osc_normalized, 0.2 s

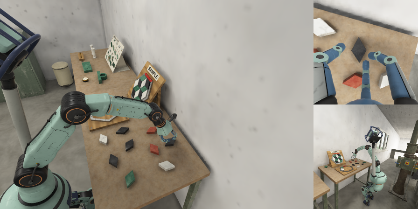R 646 -33 80, 43 -6 -90, -27 -96 -6, 46, tips 0 -62 147, 13 8 147, -13 8 146. Base. Camera 278 -595 871, 33 70 -63, 91 -41 3

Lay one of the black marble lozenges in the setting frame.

[0.015, -0.026, -0.062, -0.001, -0.007, -0.011, 0.36, 0.000, 0.000, 0.000, 0.000, 0.000, 0.000, 0.000, 0.000, 0.000, 0.000, 0.000, 0.000]
